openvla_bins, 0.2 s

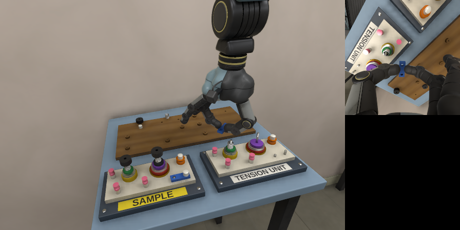R 138 37 522, 3 84 54, -78 -32 54, 8, tips 0 -17 158, 30 108 169, 0 14 160, -30 110 169. Base. Camera 382, -8 -86 -50

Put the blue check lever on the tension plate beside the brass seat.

157 122 106 130 160 147 0 128 128 128 128 128 128 128 128 128 128 128 128 128 128 128
